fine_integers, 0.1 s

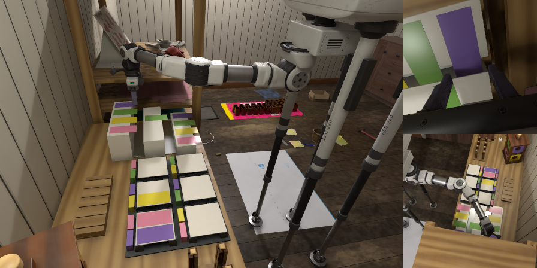R 851 -282 156, 1 -1 -100, 1 -100 1, 62. Base. Camera 753 798 659, -18 -82 -55, -98 19 4
85072,-28210,15601,31278,212,149,6177,0,0,0

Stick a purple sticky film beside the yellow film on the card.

85106,-28158,15265,31276,212,150,6177,9,2,0
